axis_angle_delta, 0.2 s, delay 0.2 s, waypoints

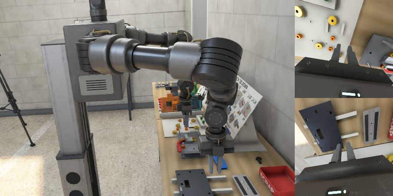R 440 -277 95, 0 0 -100, 100 1 0, 16. L 407 198 56, 0 0 -100, 0 -100 0, 22. Base. Camera 232 -1069 637, -1 95 -32, 100 -1 -6

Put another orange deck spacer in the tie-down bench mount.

right position: -0.1 0.0 0.0; rotation: -0.19 0.10 -0.98 0.5
left position: 0.7 4.2 -1.3; rotation: 0.04 -0.95 0.31 0.2
base: 0.0 0.0 0.1
